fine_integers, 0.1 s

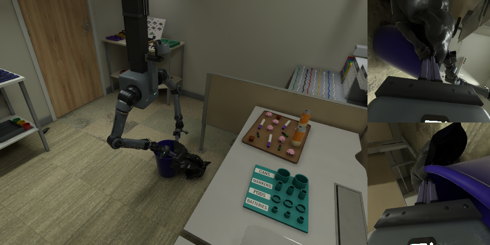R 332 -50 267, 78 38 -50, -45 -22 -87, 2. L 256 152 251, 27 -92 -28, 8 -27 96, 2. Base. Camera 915 -1366 1581, -30 77 -56, 92 39 4
33188,-4966,26721,-18408,11459,-6637,155,25609,15243,25118,18445,2636,1973,162,0,0,0

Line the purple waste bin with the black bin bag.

33219,-4990,26720,-18414,11464,-6644,0,25621,15239,25121,18446,2624,1981,0,2,3,0
